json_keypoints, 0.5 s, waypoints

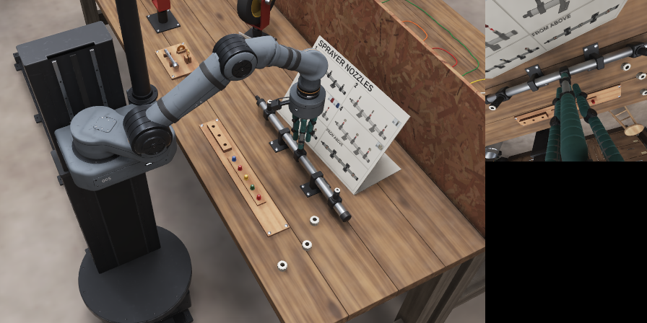R 216 557 121, 0 -1 -100, 92 39 -1, 28. Base. Camera 1163 -137 1426, -56 29 -77, 46 89 0
{"arm": {"points": [215.9, 557.8, 240.8, 193.8, 547.3, 121.0, 237.5, 566.1, 120.7]}, "base": [0.0, 0.0, 0.000]}

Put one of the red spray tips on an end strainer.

{"arm": {"points": [194.1, 488.8, 238.7, 172.5, 476.8, 118.9, 215.2, 497.8, 118.5]}}
